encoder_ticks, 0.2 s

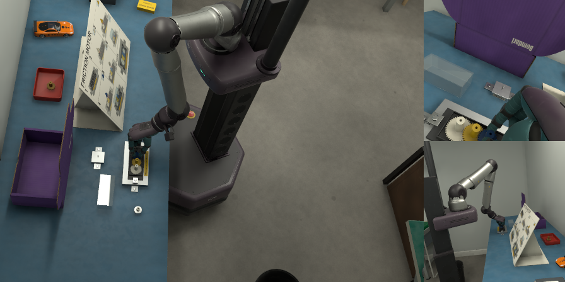R joints -20 64 17 123 39 -56 17, 425 199 55, 17 28 -94, 91 -42 4, 1, tips 16 35 124, 16 56 126, 6 45 63, -10 43 56, -22 42 51. Torso joints 831. Base. Camera 860 940 1730, -37 -36 -86, -88 43 20
1815,2779,2242,3444,2491,1406,2237,1,16,35,124,16,56,126,6,45,63,-10,43,56,-22,42,51,831,0,0,2048

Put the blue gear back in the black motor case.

1815,2779,2241,3443,2492,1406,2237,0,16,34,124,16,57,126,6,45,63,-10,42,56,-21,41,51,831,0,0,2048
